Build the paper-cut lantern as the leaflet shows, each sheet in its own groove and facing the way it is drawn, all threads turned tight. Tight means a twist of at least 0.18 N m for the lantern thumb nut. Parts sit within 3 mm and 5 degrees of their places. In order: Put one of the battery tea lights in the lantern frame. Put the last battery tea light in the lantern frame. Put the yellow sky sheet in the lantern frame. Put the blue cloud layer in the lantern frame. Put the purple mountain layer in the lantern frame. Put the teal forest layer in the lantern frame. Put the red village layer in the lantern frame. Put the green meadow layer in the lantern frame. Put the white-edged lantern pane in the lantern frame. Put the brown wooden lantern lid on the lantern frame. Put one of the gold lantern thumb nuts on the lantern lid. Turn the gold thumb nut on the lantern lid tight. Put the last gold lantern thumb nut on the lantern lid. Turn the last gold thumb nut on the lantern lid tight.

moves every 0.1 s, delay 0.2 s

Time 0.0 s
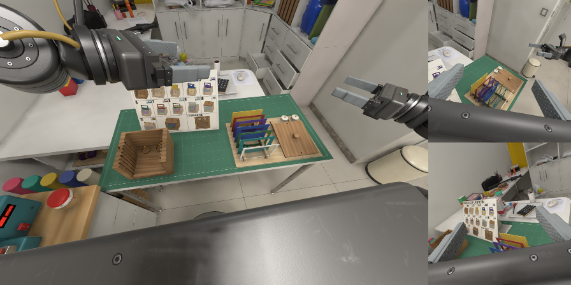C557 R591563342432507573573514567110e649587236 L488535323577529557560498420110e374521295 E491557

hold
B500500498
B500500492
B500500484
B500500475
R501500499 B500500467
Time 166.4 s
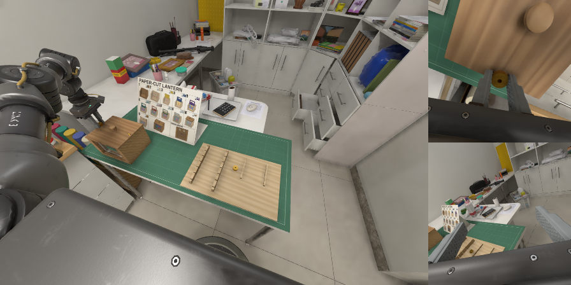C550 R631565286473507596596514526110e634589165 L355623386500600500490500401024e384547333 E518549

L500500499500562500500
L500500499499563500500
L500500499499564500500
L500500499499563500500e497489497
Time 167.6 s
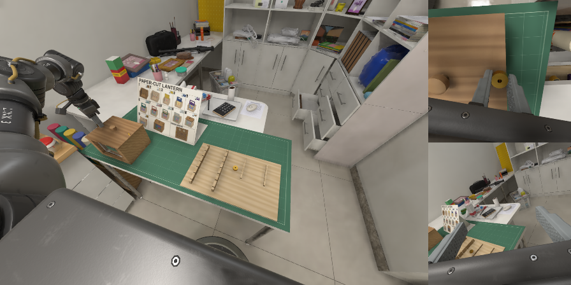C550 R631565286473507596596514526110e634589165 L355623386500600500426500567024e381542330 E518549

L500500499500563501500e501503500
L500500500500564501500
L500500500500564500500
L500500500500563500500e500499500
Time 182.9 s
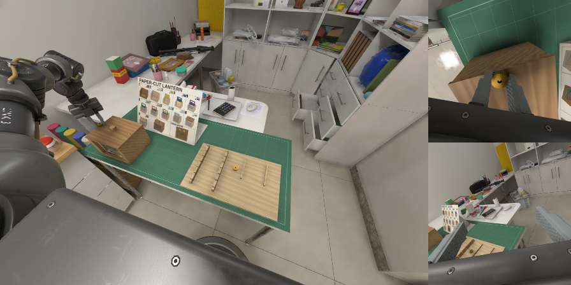C550 R631565286473508596596514526110e634589165 L355624386500600500583500556024e381542330 E518549

L501499499500565500500e501503501
L500499499500562500500
L500499499500542500500
L500499500500520500500
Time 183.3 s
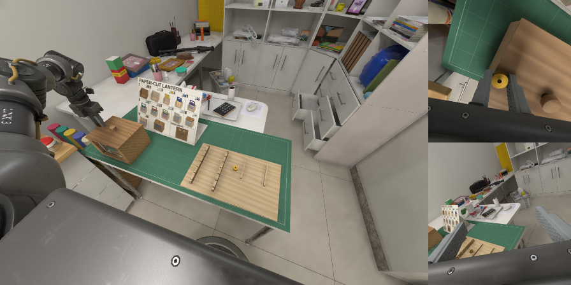C550 R631565286473508596596514526110e634589165 L355624386500600500599500487024e382542330 E518549

hold
hold
hold
hold
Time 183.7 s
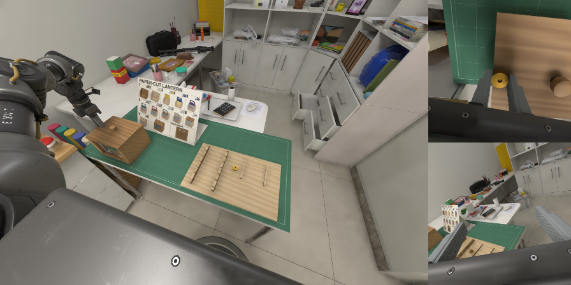C550 R631565286473507596596514526110e634589165 L355624386500600500588500452025e382542331 E518549

L501499500500518500500e499501500
L501499500500533500500
L500499500500530500500
L500499499
L500499500500503500500
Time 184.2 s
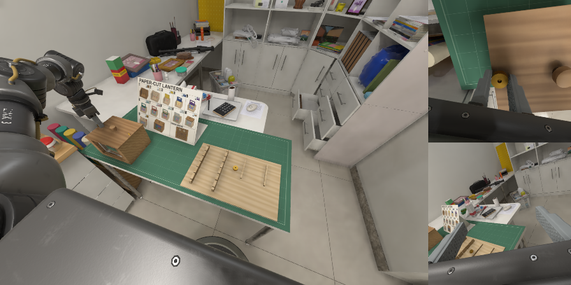C550 R631565286473508596596514526110e634589165 L355624386500600500573500432025e382542330 E518549

hold
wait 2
L500499500500501500514
hold
hold
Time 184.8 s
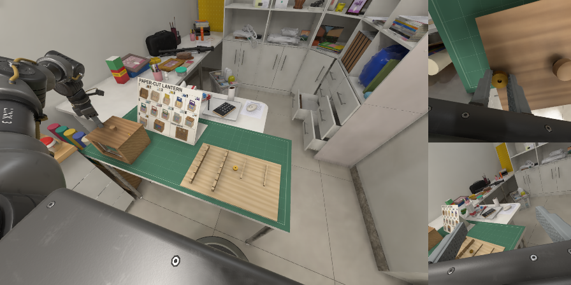C550 R631565286473507596596514526110e634589165 L355624386500600500569500427024e382542331 E518549

hold
L500500499
hold
hold
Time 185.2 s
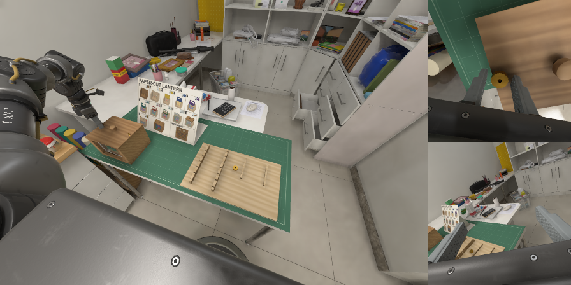C550 R631565286473507596596514526110e634589165 L355624386500600500568500427038e382541331 E518549

hold
L503482499500493500500
L509466497500487500500
L528465493500483500500
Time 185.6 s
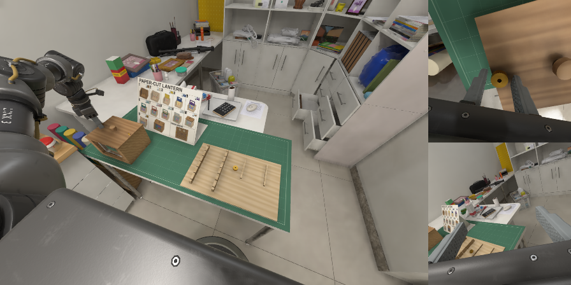C550 R631565286473507596596514526110e634589165 L355624386500600500568500427038e381541330 E518549

L546479486500483500500
L559492484500483500500
L561498483500483500500
L563501483500483500500
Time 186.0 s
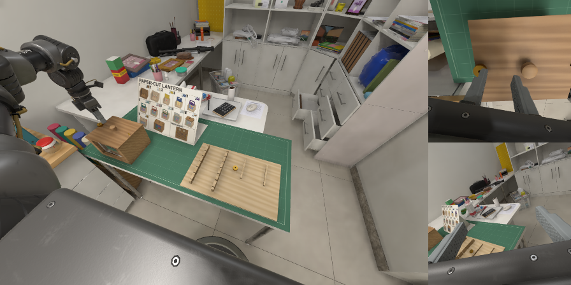C550 R631565286473507596596514526110e634589165 L366613383500600500582500443038e376535325 E518549

L564502483500483500500e498496497
L565502482499483499500e505492503
L564502482499483499500e510491508
L564502482499483499500e512496511
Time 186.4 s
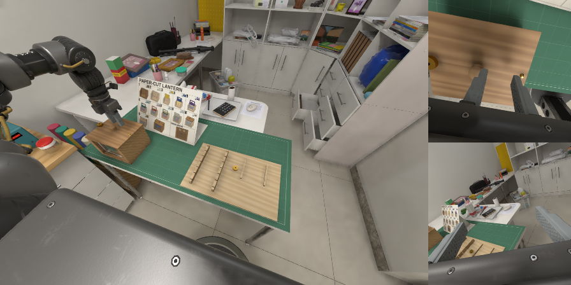C550 R631565286473508596596514526110e634589165 L387613377499600501592501460038e371534320 E518549

L564503483499483499500e517491514
L564503483499483499500e523487517
L564502482499483499500e527487519
L565502481499483499500e530491521
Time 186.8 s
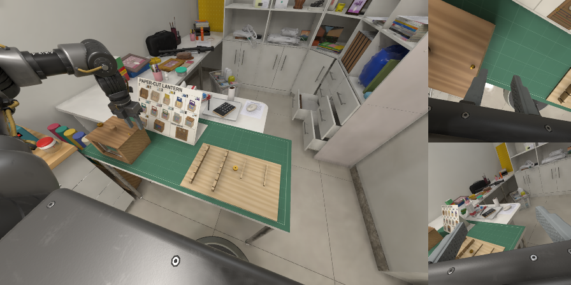C550 R631565286473508596596514526110e634589165 L413614370499600501599501484038e376532323 E518549

L564502482499483499500e532493522
L563505482499483499500e538495524
L564507483499483499500
L563512482499483499500
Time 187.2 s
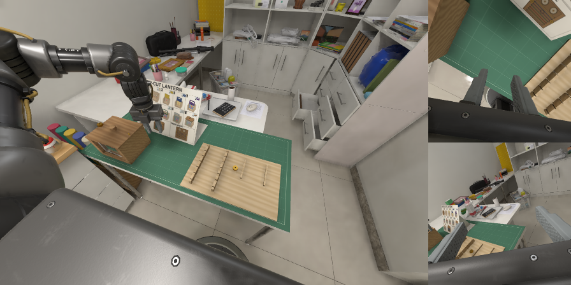C550 R631565286473508596596514526110e634589165 L437614364499600500600501506038e387527331 E518549

L563515483500483499500
L560520483500483500500
L559523484500483500500e555510521
L558526484500483500500
